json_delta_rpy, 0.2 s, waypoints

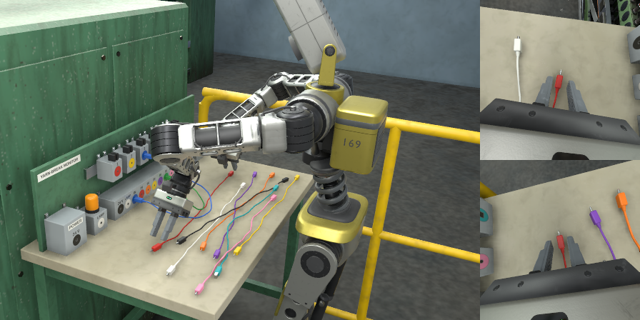R 445 -321 44, 2 -59 -81, -100 -4 0, 29. L 413 237 45, 9 58 -81, 99 -16 0, 29. Base. Camera -263 1305 809, 35 -85 -38, -91 -40 6

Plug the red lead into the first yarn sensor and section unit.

{"right": {"position": {"x": 1.3, "y": -3.8, "z": -18.0}, "rotation": {"roll": 0.0, "pitch": 0.0, "yaw": -0.5}}, "left": {"position": {"x": 0.8, "y": 4.4, "z": -19.0}, "rotation": {"roll": 0.0, "pitch": 0.0, "yaw": 0.5}}}
